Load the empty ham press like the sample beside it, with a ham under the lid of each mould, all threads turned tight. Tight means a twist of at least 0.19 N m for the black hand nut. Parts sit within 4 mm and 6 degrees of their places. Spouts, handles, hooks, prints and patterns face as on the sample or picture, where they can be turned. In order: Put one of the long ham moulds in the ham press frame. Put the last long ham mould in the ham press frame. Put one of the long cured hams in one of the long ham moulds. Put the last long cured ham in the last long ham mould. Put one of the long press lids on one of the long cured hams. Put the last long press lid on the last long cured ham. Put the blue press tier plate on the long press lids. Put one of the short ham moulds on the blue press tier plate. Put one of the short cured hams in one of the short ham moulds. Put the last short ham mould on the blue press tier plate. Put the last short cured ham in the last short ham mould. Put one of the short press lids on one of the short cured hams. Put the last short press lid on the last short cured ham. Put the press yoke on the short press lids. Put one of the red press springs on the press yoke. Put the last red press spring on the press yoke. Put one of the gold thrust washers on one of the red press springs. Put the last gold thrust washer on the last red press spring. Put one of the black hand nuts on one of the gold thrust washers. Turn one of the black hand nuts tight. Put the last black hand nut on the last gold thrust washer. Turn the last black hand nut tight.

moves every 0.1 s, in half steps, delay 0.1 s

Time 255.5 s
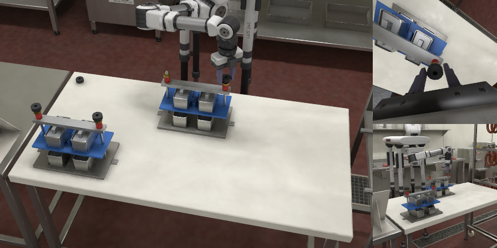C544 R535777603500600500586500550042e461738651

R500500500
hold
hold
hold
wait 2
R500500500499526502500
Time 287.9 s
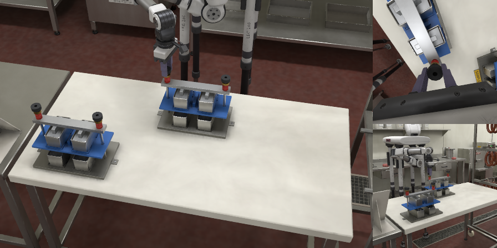C544 R480777615500600500450500413032e443727697

R500498503500610500500e498506499
R501498506502584501500
R501498506502558501500e503490502
R501498506500542500500e498504503
R501498506500538500500e495516497
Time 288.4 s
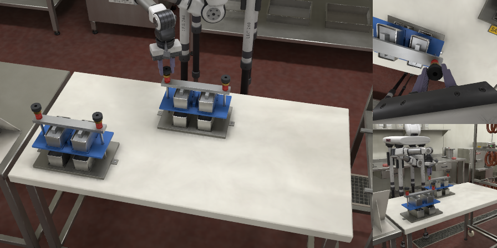C544 R480777615500600500404500472032e443727697

R501498506502538501500
R503498507502542501500
R504498505502568501500e501496498
R503498507502596501500e500500500
R504498505500612500500e500500500
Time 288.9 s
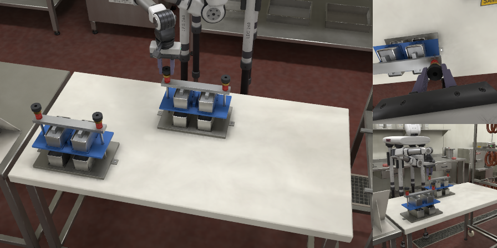C544 R479777615500600499402500519032e443728697

R504498505500616500500e502496501
R504498505501616498500e500500500
R504498505501614498500e502496501
R507498505500614500500e500500500
R507498505501616498500e501498498
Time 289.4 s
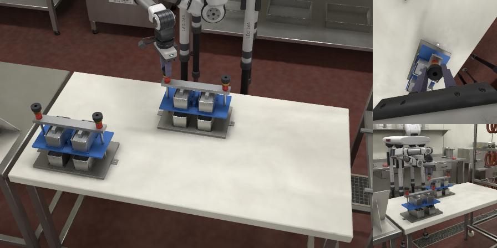C544 R479777615499600500466500594032e443727697

R506498502501616498500e500502497
R506498502500614500500e500498500
R506498502500604500500
R506498502500590500510
R504498501498556499500
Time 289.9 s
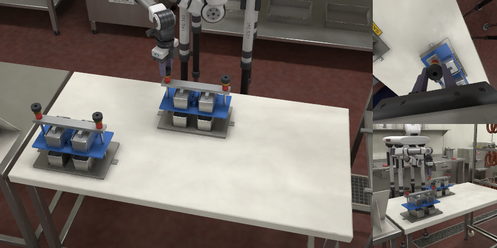C544 R479777615499600500553500585032e444726697

hold
hold
R504498501500500500500
hold
R500500500500496500500
